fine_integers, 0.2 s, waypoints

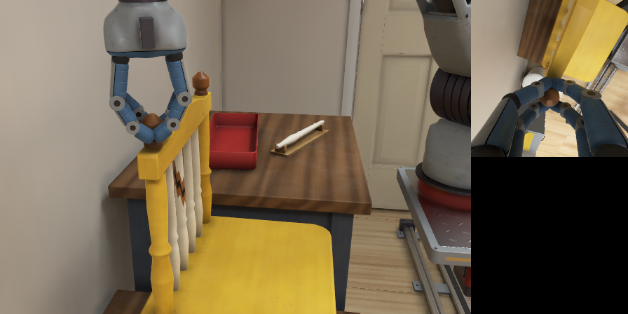R 805 365 1010, -1 0 -100, -93 -37 1, 0, tips 21 -2 145, 18 9 145, -18 6 145, -18 -6 145. Base. Camera 619 913 1191, 14 -92 -36, -99 -15 0
80508,36538,100995,25913,-17629,-44,0,2056,-240,14480,1842,917,14549,-1842,577,14462,-1842,-588,14497,0,0,0

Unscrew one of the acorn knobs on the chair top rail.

80553,36586,101083,26350,-17144,-16,583,1955,-1494,14581,1842,1422,14499,-1842,1433,14515,-1842,-1390,14549,0,57,1
